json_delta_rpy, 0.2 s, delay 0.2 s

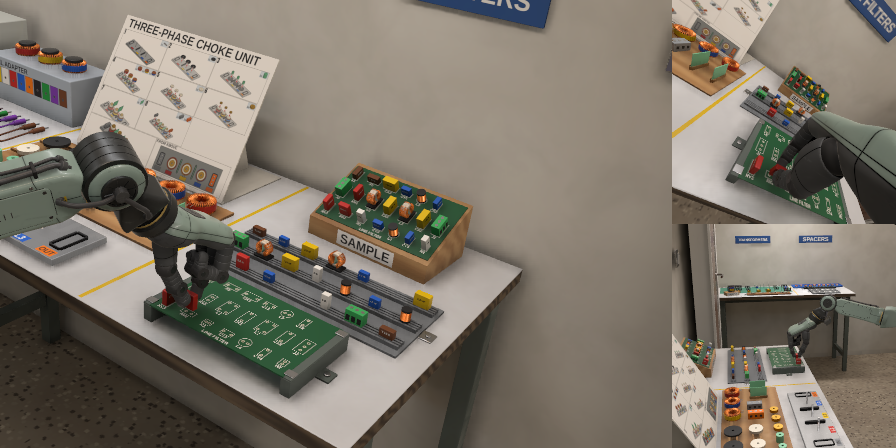R 469 88 65, 6 2 -100, 92 38 6, 0, tips 20 45 148, 22 68 150, 8 55 76, -13 51 67. Base. Camera 213 -753 628, 44 78 -45, 89 -43 12

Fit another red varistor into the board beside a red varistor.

{"arm": {"position": {"x": -0.5, "y": 0.5, "z": -3.8}}}
